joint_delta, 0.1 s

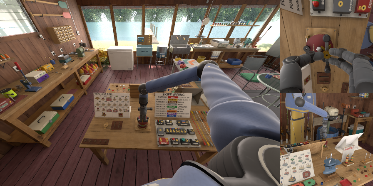R joints 88 47 -115 111 -66 -11 -2, 650 -274 144, 0 0 -100, -91 42 0, 12, tips 0 -18 159, 15 16 160, -15 18 160. Torso joints 923. Base. Camera 137 -39 937, 72 -28 -63, -37 -93 0

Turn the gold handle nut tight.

R486504519497488496740488t500502499i500499499m500498499 B500500500
